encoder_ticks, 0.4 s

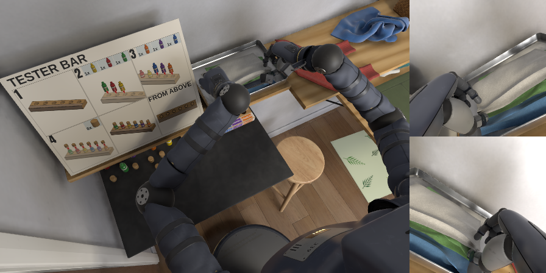R joints 50 42 -29 112 40 -86 42, 601 -233 409, 21 12 -97, 98 -3 21, 9, tips 15 30 124, 16 64 125, 6 43 73, -10 41 65, -21 39 58. L joints 70 9 -59 96 26 -91 64, 607 -50 408, 20 -15 -97, -98 3 -21, 10, tips 15 -29 125, 15 -64 125, 7 -44 73, -10 -40 65, -21 -39 59. Torso joints 819. Base. Camera 200 219 1085, 38 -20 -90, -47 -88 0
2621,2530,1715,3323,2505,1064,2523,9,15,30,124,16,64,125,6,43,73,-10,41,65,-21,39,58,2839,2156,1376,3141,2348,1010,2781,10,15,-29,125,15,-64,125,7,-44,73,-10,-40,65,-21,-39,59,819,0,0,2048

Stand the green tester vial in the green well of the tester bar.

2625,2533,1719,3332,2510,1055,2526,10,15,29,124,15,64,125,6,44,74,-10,40,66,-21,39,60,2844,2155,1379,3151,2349,998,2783,11,16,-28,125,15,-65,125,7,-43,74,-10,-41,65,-21,-39,59,819,0,0,2048
